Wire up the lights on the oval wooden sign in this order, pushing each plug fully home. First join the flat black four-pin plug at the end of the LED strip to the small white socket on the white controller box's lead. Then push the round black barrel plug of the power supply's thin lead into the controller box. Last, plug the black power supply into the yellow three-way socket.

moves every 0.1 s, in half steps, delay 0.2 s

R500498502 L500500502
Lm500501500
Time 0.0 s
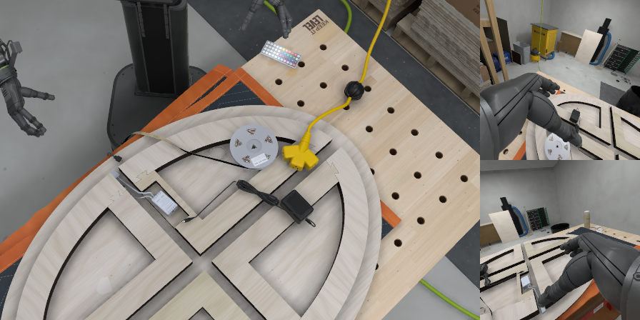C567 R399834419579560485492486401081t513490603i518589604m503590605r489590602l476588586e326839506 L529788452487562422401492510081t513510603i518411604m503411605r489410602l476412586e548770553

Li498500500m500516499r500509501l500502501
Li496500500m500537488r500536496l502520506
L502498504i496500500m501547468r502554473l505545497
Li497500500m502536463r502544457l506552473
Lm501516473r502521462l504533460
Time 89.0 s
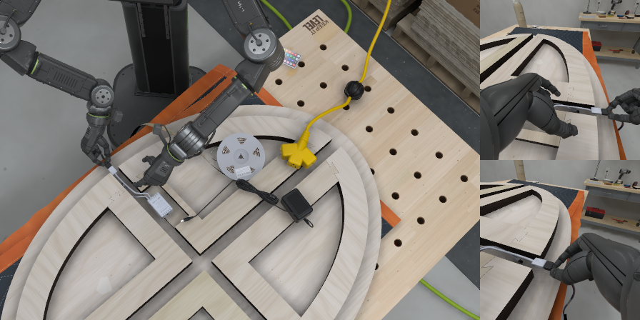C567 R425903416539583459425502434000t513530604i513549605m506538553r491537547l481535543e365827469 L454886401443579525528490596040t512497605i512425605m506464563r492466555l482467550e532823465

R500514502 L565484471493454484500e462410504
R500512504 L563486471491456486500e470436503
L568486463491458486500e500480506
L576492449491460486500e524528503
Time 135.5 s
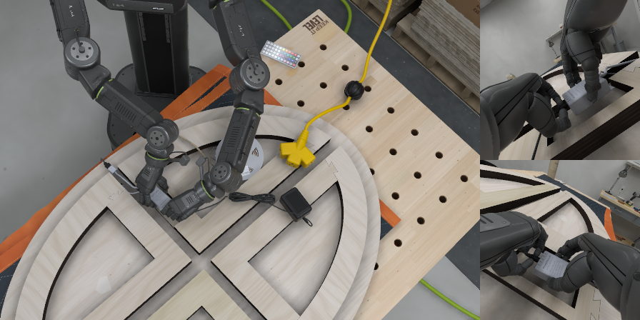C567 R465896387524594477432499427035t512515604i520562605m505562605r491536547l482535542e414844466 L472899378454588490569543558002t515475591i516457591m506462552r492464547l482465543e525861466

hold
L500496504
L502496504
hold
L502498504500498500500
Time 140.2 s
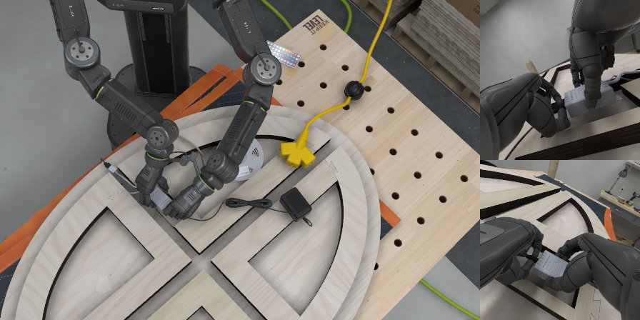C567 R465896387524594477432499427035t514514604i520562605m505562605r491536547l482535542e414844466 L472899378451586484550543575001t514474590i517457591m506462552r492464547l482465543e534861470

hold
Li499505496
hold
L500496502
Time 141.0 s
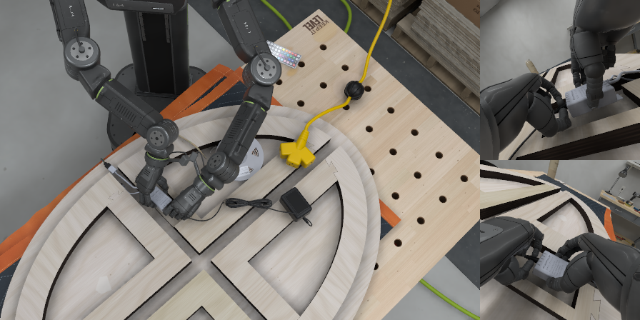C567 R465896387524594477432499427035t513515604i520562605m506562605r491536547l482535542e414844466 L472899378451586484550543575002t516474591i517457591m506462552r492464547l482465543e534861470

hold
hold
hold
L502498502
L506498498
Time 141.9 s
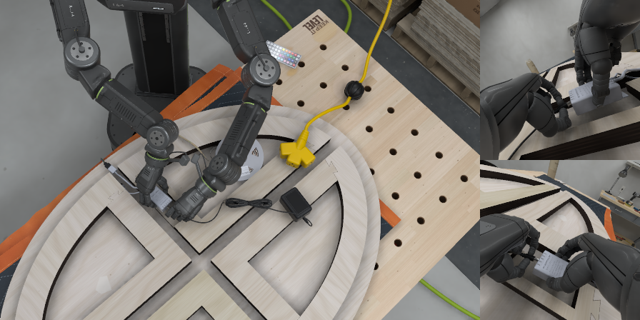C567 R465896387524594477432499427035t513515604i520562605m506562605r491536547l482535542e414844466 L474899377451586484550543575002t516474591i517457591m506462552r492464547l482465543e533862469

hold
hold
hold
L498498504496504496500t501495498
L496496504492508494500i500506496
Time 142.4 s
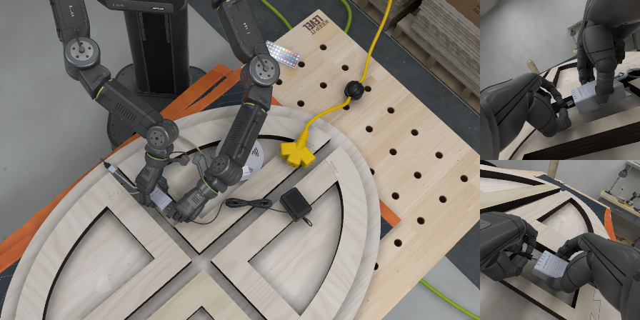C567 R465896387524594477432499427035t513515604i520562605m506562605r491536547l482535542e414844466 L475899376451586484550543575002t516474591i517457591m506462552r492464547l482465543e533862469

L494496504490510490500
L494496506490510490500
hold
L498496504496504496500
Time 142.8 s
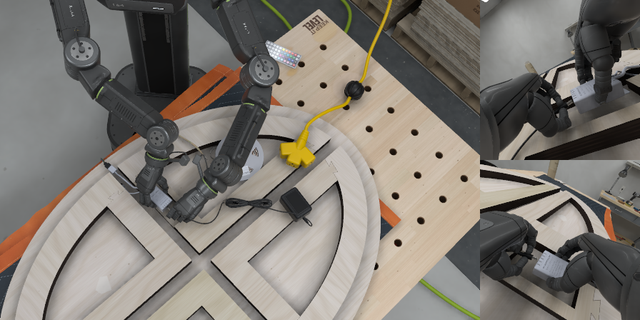C567 R465896387524594477432499427035t513515604i520562605m506562605r491536547l482535542e414844466 L474899376453586483554544572002t516474591i516457591m506462552r492464547l482465543e532862469

hold
hold
hold
L496498504502506502500
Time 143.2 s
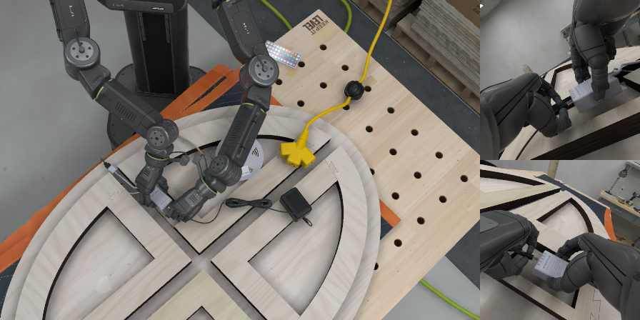C567 R465896387524594477432499427035t513515604i520562605m506562605r491536547l482535542e414844466 L474899376455587482557544569002t516474591i516457591m506462552r492464547l482465543e532862469

L496498504502512502500
L496498504504516504500
Rt503524495 L496498506502516504500
L494498508502512504500
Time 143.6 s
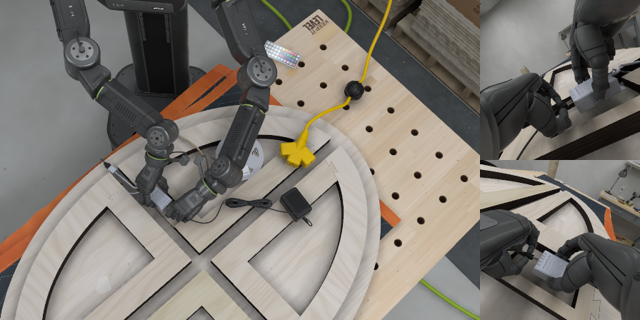C567 R465896387524594477432499427035t513515604i520562605m506562605r491536547l482535542e414844466 L474899376454587484560544567002t516474591i516457591m506462552r492464547l482465543e531862468

L492496510t500495498
L492498510
L490498510
L490498510
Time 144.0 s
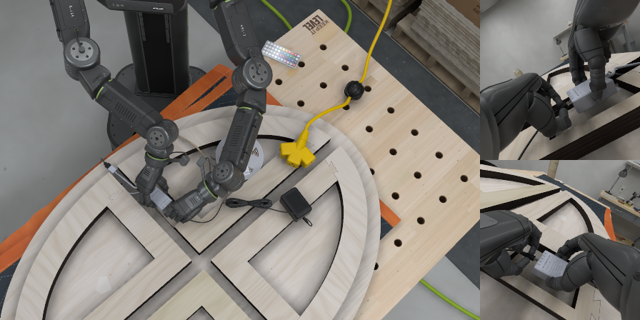C567 R465896387524594477432499427035t513514605i520562605m506562605r491536547l482535542e414844466 L473899377451586488563544564002t516474591i516457591m506462552r492464547l482465543e527863467

L492498510
hold
hold
L498496506
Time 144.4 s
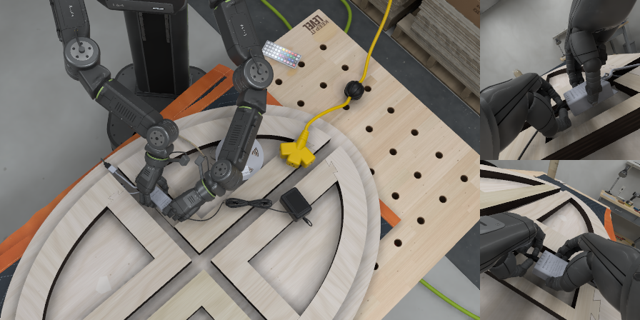C567 R465896387524594477432499427035t513514605i520562605m506562605r491536547l482535542e414844466 L472899378451586488563544564002t515474591i516457591m506462552r492464547l482465543e528863467

hold
hold
hold
L496498504
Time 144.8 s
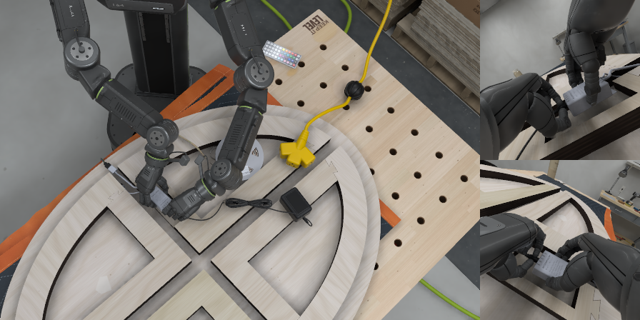C567 R465896387524594477432499427035t513514605i520562605m506562605r491536547l482535542e414844466 L472899378451586488563544564002t515474591i516457591m506462552r492464547l482465543e528863468

L494498506
L490498508
L487498511
L485498511t501494498
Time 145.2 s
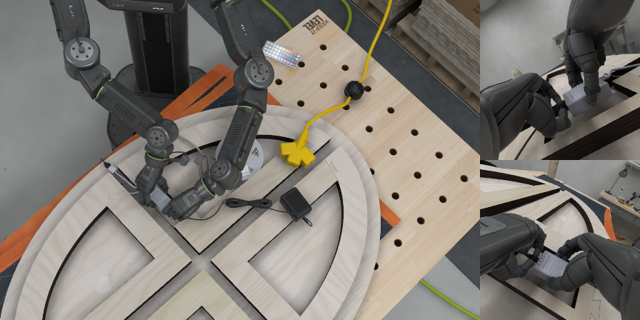C567 R464896387524594477432499427035t513515605i520562605m506562605r491536547l482535542e414844466 L472899378451586488563544564002t515474591i516457591m506462552r492464547l482465543e528863468

L483498513t502493497i502508495
L481498513t502491496i502509494
L479498515t502490496i502510493
L477498515t503489495i503511492
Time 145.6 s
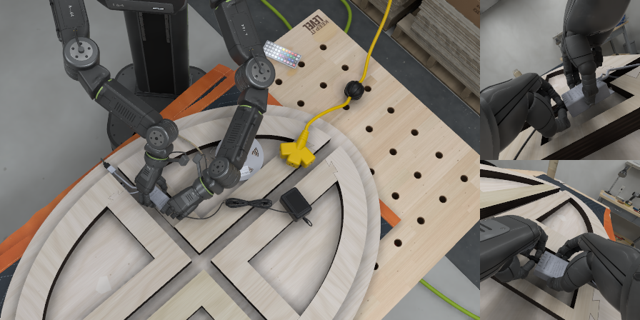C567 R464896387524594477432499427035t511515605i520562605m505562605r491536547l482535542e413844466 L471899379451586488563544564002t514474591i516457591m506462552r492464547l482465543e529863468

Rt507524494i499489498m500488497 Lt504487494i503512491
R504498502498498498500
Rt511524494m499489497 Lt505488495
hold
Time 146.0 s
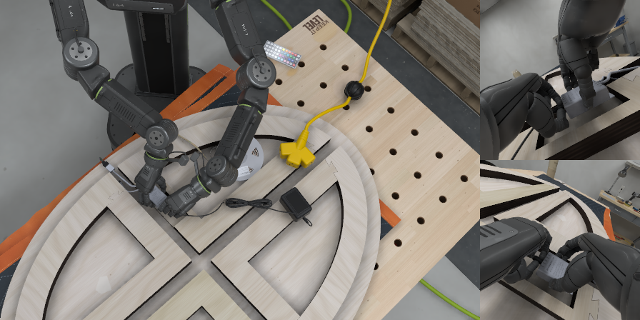C567 R464896387524594477432499427035t508515604i519562605m505562605r491536547l482535542e413844465 L469899380451586488563544564001t512473590i516457591m506462552r492464547l482465543e530863469

hold
L494500506
Rt505523494i500488497m501491497
L496498504
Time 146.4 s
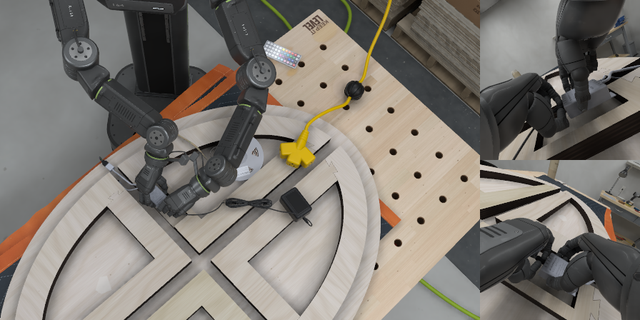C567 R464896387524594477432499427033t513516605i519562605m504561605r491536547l482535542e413844465 L468899380451586488563544564001t513473590i516457591m506462552r492464547l482465543e530864469

L500498502
L504498498
L508498496
L510498496
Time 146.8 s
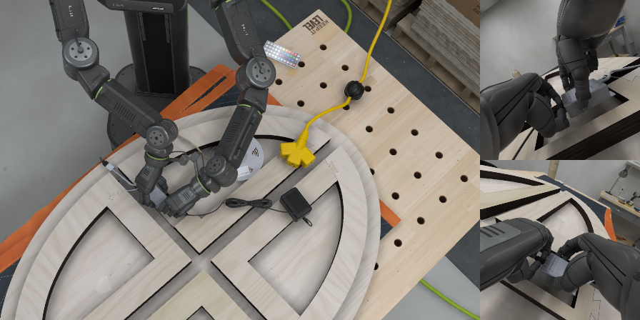C567 R464896387524594477432499427034t513516605i520563605m505561605r491536547l482535542e413844465 L469899380451586488563544564001t513473590i516457591m506462552r492464547l482465543e530864468

Rt502523494m499491497 L510496494t504489496
L508496496t503493498i502509494
Lt502496500i501506496
Rt499523494 Lt502496499
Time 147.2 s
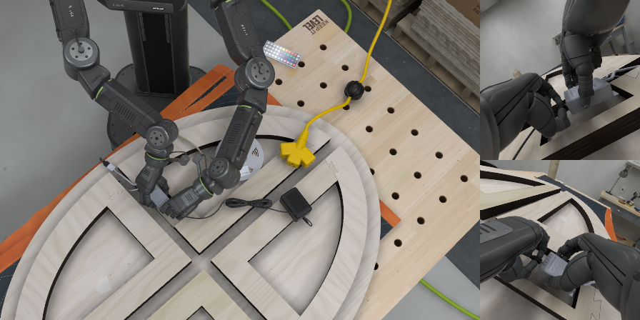C567 R465896387524594477432499426034t516515605i520563605m505561605r491536547l482535542e413844465 L471899379451586489563544564001t514473590i516457591m506462552r492464547l482465543e529864468

hold
hold
hold
hold
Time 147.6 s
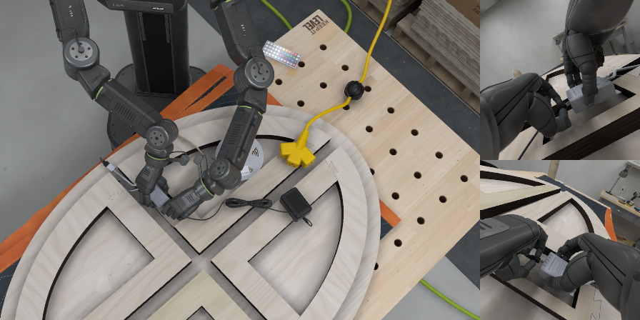C567 R465896387524594477432499426035t514515605i520563605m505562605r491536547l482535542e413844465 L471899378451586488563544564002t515474591i516457591m506462552r492464547l482465543e529863468

L500498502
L504498500
hold
hold
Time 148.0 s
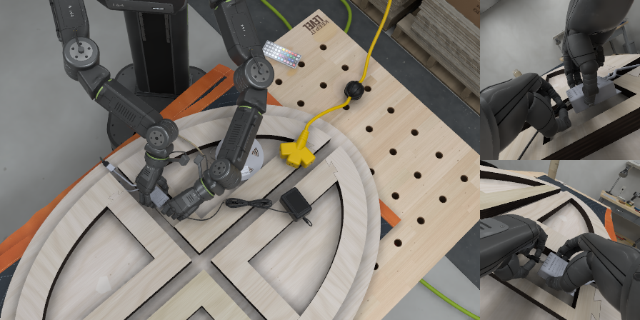C567 R465896387524594477432499426035t513515605i520563605m505562605r491536547l482535542e413844465 L471899378451586488563544564002t515474591i516457591m506462552r492464547l482465543e529863468

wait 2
Rt501530490i498484496m500485495
Rt501532489i498483496
hold
Rm499484495
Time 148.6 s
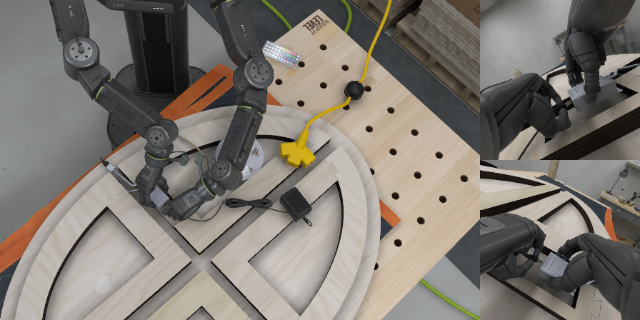C567 R465896387524594477432499426035t513515605i520563605m505562605r491536547l482535542e413844465 L472899378451586488563544564002t515474591i516457591m506462552r492464547l482465543e528863468

hold
hold
R498496504 L498494502498502496500
R498492504 L496492502494504494500
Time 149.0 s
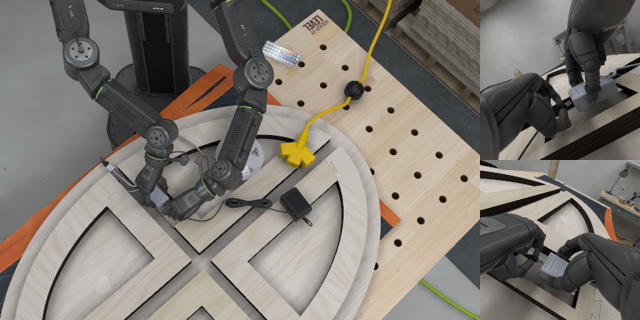C567 R465896387524594477432499427034t512516605i519563605m505562606r491536547l482535542e413844465 L472899378451586488563544564002t515474591i516457591m506462552r492464547l482465543e528863468

R498490504 L496490504492504492500e498488494
R496490504 L494490504492504492500e498486494
L496488504492504490500
L496488504492504492500
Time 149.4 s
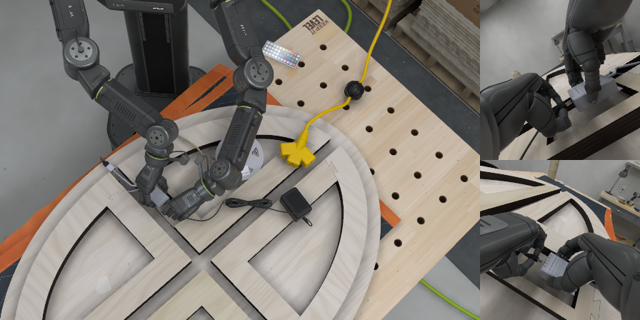C567 R465896387524594477432499426034t512516605i519563605m505562606r491536547l482535542e413844465 L472899378452587488565544562002t515474591i516457591m506462552r492464547l482465543e528862467

L496490504494504494500
hold
R498498504
L498498504
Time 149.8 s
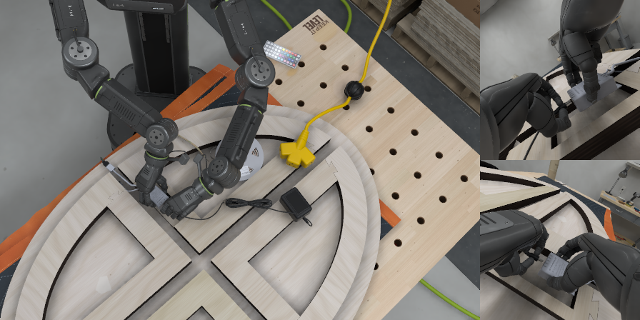C567 R465895387524594477432499426034t512516605i519563605m505562606r491536547l482535542e413844465 L472897378457589485569543558002t515474591i516457591m506462552r492464547l482465543e529860467

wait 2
L498498506t500494498
L496500508
Rt504532489m500483494 L494500510
L492500510
